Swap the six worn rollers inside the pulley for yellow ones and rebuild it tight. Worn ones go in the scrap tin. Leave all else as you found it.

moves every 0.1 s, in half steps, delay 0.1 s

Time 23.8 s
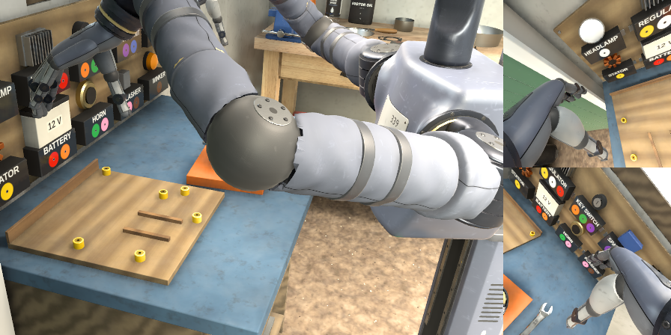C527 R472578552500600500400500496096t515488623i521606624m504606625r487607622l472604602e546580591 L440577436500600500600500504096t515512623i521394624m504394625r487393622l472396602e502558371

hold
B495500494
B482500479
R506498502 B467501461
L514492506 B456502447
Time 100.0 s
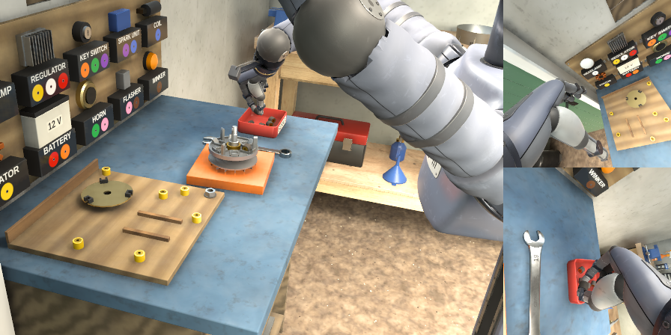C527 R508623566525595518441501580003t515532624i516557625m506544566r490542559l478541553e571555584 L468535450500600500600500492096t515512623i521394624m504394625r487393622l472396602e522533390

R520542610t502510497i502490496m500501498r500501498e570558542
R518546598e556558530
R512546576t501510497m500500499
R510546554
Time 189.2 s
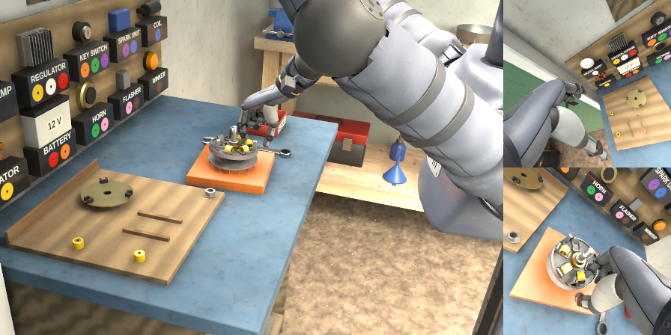C527 R508625520499600499407500536017t515523625i515569625m506543574r490540566l479539560e567552580 L468535450500600500600500492096t515512623i521394624m504394625r487393622l472396602e522533390

hold
hold
hold
R502500502t500506500i500497500
R502498504i500496500
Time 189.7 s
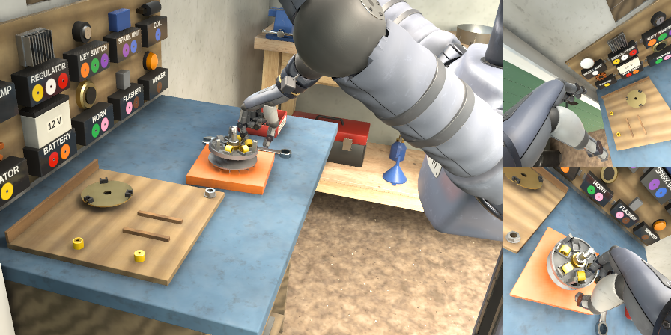C527 R508625520499600499407500536018t515523625i515569625m506543574r490540566l479539560e567552580 L468535450500600500600500492096t515512623i521394624m504394625r487393622l472396602e522533390

R500498506
R500496508i500498500
R500484506t501506498i501495499m500500499r500500499l500500499
R500472502t501511497i502490498m500500497r500500497l500500497
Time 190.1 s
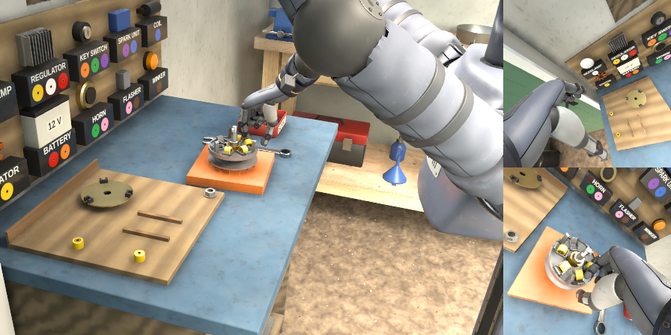C527 R508625521500600499407500536010t515529625i515566625m506543574r490540566l479539560e568552581 L468535450500600500600500492096t515512623i521394624m504394625r487393622l472396602e522533390

R498466498502502500500t500501500i500499500m500500501r500500501l501500500
R498466498502508500500t500502500i500498500m500501500r500501500l501500500
R496472496504522500500t499493501i499505501m500500502r500500502l500500502
R494480494506538498500t499495501i499503501r500500501l500500501e462466456
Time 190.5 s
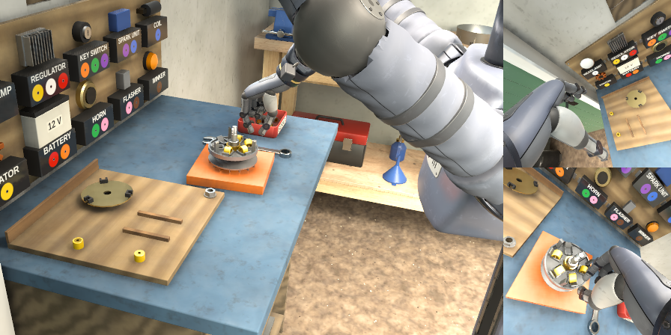C527 R508618522500600500408500538003t516535623i516561625m507543573r490540565l479539559e570549580 L468535450500600500600500492096t515512623i521394624m504394625r487393622l472396602e522533390

R490486492510552498500e444462438
R486492490512562496500e434466426
R486500490510568494500t500499500e430478420
R486506492510568494500e436490424
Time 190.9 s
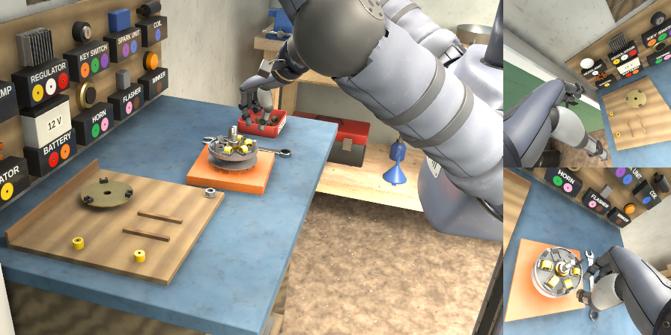C527 R506615520502600505427498568009t515530624i515564626m507543574r490540566l479539560e559542569 L468535450500600500600500492096t515512623i521394624m504394625r487393622l472396602e522533390

R486510492510564492500e442502432
R488514494508558492500e450512442
R490520496506546494500e462516458
R494524498504530496500
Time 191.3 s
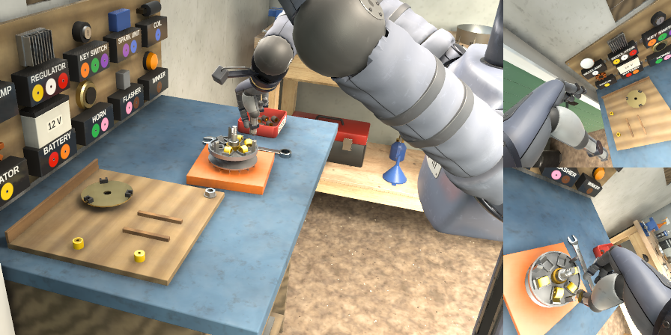C527 R503617519511599509467495594009t515529624i515564626m507543574r490540566l479539560e547542554 L468535450500600500600500492096t515512623i521394624m504394625r487393622l472396602e522533390

R498516498500514498500
hold
R502500500500500500500
hold
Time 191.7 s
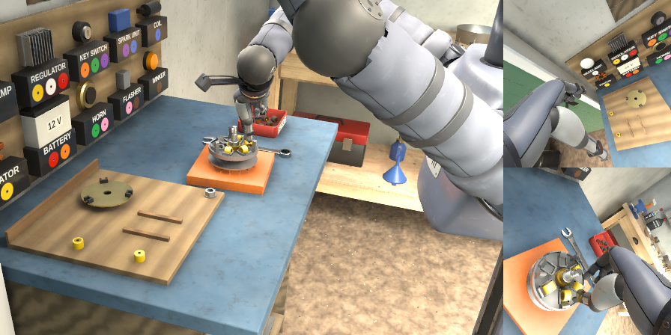C527 R502620518514599508480495598009t515529624i515564626m507543574r490540566l479539560e543544551 L468535450500600500600500492096t515512623i521394624m504394625r487393622l472396602e522533390

R500500500
R500500502
R502500508
R502500514
